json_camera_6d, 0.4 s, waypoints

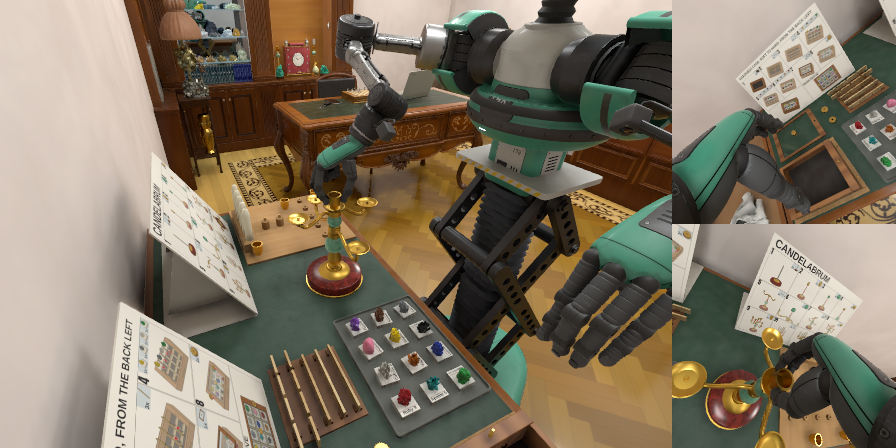R -3 -58 741, 0 85 53, -100 3 -4, 22, tips 15 29 124, 24 66 125, 6 66 125, -11 42 56, -22 42 51. L 262 94 346, 0 85 53, 91 -22 34, 96, tips 15 12 123, 21 -106 124, 4 -106 125, -13 -107 122, -28 -104 102. Base. Camera 579, 0 -85 -53
{"right": {"position": [-0.003, -0.058, 0.741], "rotation": [0.054, 0.529, -0.847, -0.999, 0.033, -0.044], "gripper": 0.022, "thumb": [0.015, 0.029, 0.124], "index": [0.024, 0.066, 0.125], "middle": [0.006, 0.066, 0.125], "ring": [-0.011, 0.042, 0.056], "little": [-0.022, 0.042, 0.051]}, "left": {"position": [0.262, 0.094, 0.346], "rotation": [-0.405, -0.482, 0.777, 0.914, -0.215, 0.343], "gripper": 0.096, "thumb": [0.015, 0.012, 0.123], "index": [0.021, -0.106, 0.124], "middle": [0.004, -0.106, 0.125], "ring": [-0.013, -0.107, 0.122], "little": [-0.028, -0.104, 0.102]}, "base": [0.000, 0.000, 0.000]}

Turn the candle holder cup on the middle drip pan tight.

{"right": {"position": [-0.004, -0.057, 0.740], "rotation": [-0.773, 0.341, -0.535, -0.635, -0.412, 0.654], "gripper": 0.007, "thumb": [0.016, 0.038, 0.121], "index": [0.023, 0.061, 0.124], "middle": [0.006, 0.061, 0.124], "ring": [-0.010, 0.042, 0.056], "little": [-0.022, 0.042, 0.052]}, "left": {"position": [0.262, 0.095, 0.346], "rotation": [-0.405, -0.482, 0.777, 0.914, -0.216, 0.343], "gripper": 0.096, "thumb": [0.015, 0.012, 0.123], "index": [0.021, -0.106, 0.124], "middle": [0.004, -0.106, 0.125], "ring": [-0.013, -0.107, 0.122], "little": [-0.028, -0.104, 0.102]}, "base": [0.000, 0.000, 0.000]}
